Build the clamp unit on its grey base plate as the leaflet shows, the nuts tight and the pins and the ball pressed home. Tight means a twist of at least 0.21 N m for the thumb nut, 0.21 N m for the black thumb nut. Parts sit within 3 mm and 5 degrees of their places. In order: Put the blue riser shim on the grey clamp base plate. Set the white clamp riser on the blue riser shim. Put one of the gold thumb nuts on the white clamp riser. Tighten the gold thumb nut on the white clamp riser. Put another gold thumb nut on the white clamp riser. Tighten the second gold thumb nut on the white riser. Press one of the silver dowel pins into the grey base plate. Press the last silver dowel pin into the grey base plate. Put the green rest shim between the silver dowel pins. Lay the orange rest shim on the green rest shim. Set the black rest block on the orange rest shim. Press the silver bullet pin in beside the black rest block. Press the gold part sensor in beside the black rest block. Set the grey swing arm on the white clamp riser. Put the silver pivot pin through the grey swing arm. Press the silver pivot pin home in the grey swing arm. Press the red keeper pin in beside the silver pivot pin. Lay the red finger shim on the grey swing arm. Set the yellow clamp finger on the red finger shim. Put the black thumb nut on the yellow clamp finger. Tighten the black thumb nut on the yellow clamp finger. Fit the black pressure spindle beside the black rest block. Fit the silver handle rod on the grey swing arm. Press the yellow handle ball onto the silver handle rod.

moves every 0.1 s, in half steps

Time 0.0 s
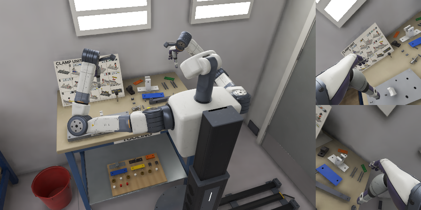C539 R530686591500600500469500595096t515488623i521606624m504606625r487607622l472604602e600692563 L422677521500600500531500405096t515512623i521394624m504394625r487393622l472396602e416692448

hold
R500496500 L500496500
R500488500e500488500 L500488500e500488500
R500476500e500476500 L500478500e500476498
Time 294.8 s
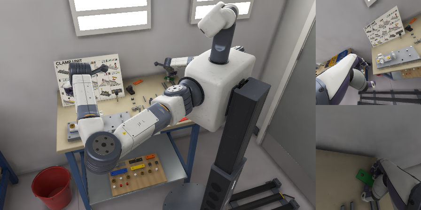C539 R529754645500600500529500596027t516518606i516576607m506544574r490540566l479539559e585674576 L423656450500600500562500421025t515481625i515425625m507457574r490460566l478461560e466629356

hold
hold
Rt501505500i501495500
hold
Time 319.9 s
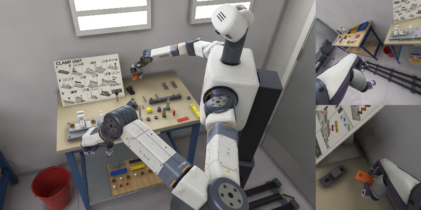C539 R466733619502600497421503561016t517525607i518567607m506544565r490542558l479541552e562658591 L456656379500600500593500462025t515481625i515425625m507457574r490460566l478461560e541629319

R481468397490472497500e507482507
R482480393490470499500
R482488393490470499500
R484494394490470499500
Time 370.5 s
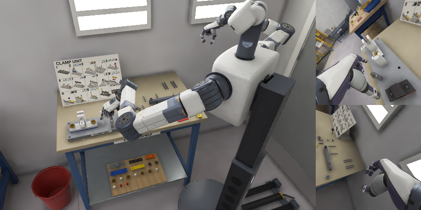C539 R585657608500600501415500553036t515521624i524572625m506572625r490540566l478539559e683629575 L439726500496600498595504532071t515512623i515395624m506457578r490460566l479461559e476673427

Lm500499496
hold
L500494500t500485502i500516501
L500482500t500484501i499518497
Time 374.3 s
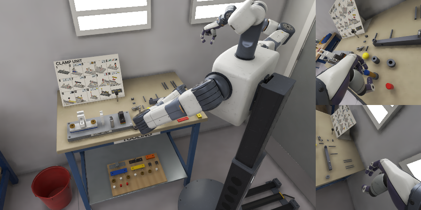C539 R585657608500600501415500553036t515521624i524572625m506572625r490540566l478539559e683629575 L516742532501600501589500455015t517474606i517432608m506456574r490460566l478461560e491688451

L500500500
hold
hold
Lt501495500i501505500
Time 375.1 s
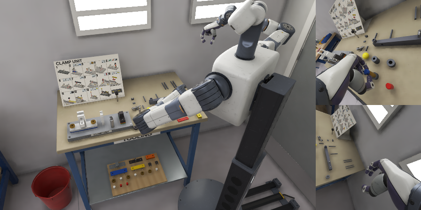C539 R585657608500600501415500553036t515521624i524572625m506572625r490540566l478539559e683629575 L516742532501600501589500455007t518469606i518439608m506456574r490460566l478461560e491688451

Lt500498500i501505500
Lt500497500i501505500
Lt500500499i500501499
Lt500498498i500503498m500500498r500500498l501500498
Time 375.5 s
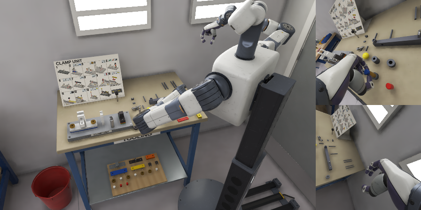C539 R585657608500600501415500553036t515521624i524572625m506572625r490540566l478539559e683629575 L516742532501600501589500455005t518469606i518441608m506456574r490460566l478461560e491688451

Lt501496497i501504497m500500497r500500497
Li501504498m500500497r500500497l501500497
Lt500496499i501505498m500500497r500500497l501500497
Li501506498m500500497r500500497
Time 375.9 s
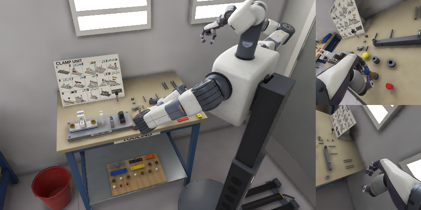C539 R585657608500600501415500553036t515521624i524572625m506572625r490540566l478539559e683629575 L516743532501600501589500455004t518467606i519441608m506456570r490460562l479461556e491688451

Lm500500497r500500497l500500498
Lm500500497r500500497l500500498
hold
L500498500m500500497r500499497l500499498
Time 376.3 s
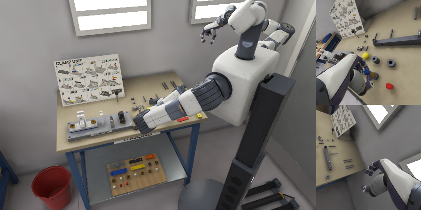C539 R585657608500600501415500553036t515521624i524572625m506572625r490540566l478539559e683629575 L516742532501600501589500455004t518467606i519441608m506456567r490460559l479461554e491688451

L500494500
L500488500m500500497l500499498
L500484500
L500482500m500499498r499499499l500499499
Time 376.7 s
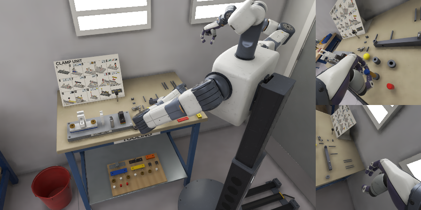C539 R585657608500600501415500553036t515521624i524572625m506572625r490540566l478539559e683629575 L516740532501600501589500455004t518467606i519441608m506456564r490459557l479460552e490688451

L500482500
L500482500
L500482500r500498499l500499499
L500488500
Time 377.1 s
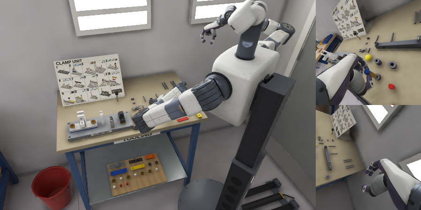C539 R585657608500600501415500553036t515521624i524572625m506572625r490540566l478539559e683629575 L516736532501600501589500455004t518467606i519441608m506455563r490458556l478458551e490687451

hold
hold
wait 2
L498486500
L492472499500502500500
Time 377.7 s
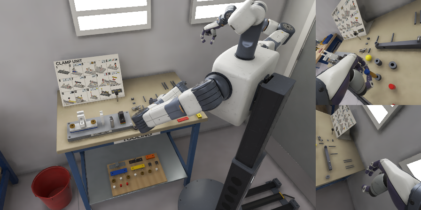C539 R585657608500600501415500553036t515521624i524572625m506572625r490540566l478539559e683629575 L516735532501600501589500455004t518467606i519441608m506455563r490457556l478458550e489687452

L474452497500508500500e471470491
L452438495500514500500e456456477
L426438492500518500500e447446456
L411450490500522498500e447444438
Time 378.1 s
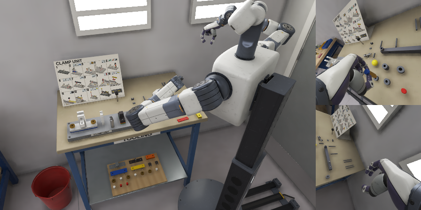C539 R585657608500600501415500553036t515521624i524572625m506572625r490540566l478539559e683629575 L507724531500600501585500447004t518467606i519441608m506455563r490457556l478458550e482679447

L399462489502526498500e452444426
L395470488502528498500e460446423
L391478488502528500500e468450424
L391480488502528500500e476452431
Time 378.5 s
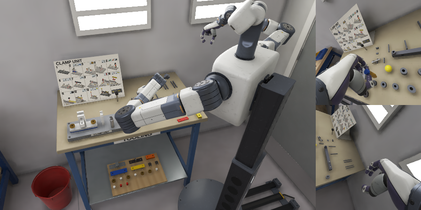C539 R585657608500600501415500553036t515521624i524572625m506572625r490540566l478539559e683629575 L488718529502600501575500434004t518467606i519441608m506455563r490457556l478458550e473668432

L393486488502528498500e483460440
L392488490504528498500e486460448
L393492488504528500500
L391496488502528500500
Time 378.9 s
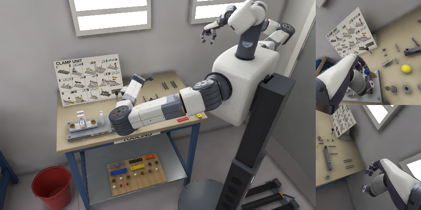C539 R585657608500600501415500553036t515521624i524572625m506572625r490540566l478539559e683629575 L463715526502600502558501419004t518467606i519441608m506455563r490457556l478458550e470660422

L395504488502528500500
L397512488504528500500
L405524489504526500500
L410538492502524500500
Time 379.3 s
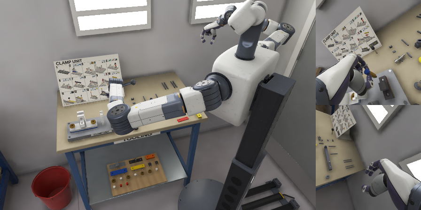C539 R585657608500600501415500553036t515521624i524572625m506572625r490540566l478539559e683629575 L442718524503600504542502409004t518467606i519441608m506455563r490457556l478458550e470657421

L430552494502518500500
L448560494502514502500
L470560497
L486550498500504502500
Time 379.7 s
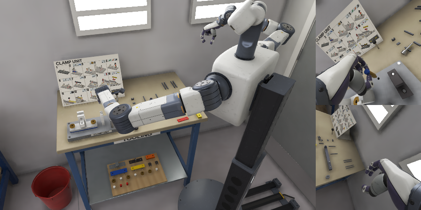C539 R585657608500600501415500553036t515521624i524572625m506572625r490540566l478539559e683629575 L431729523504600504532503405004t518467606i519441608m506455563r490457556l478458550e471662426

L496534500
L500522498
L500510500
L500504500
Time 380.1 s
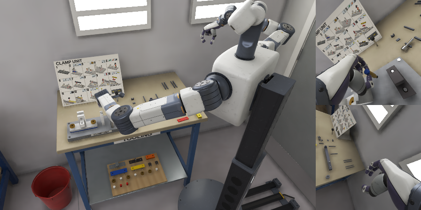C539 R585657608500600501415500553036t515521624i524572625m506572625r490540566l478539559e683629575 L430734522503600504531503405004t518467606i519441608m506455563r490457556l478458550e472664428

hold
hold
hold
L500504500500500498500
L500508500t501496498i500506496
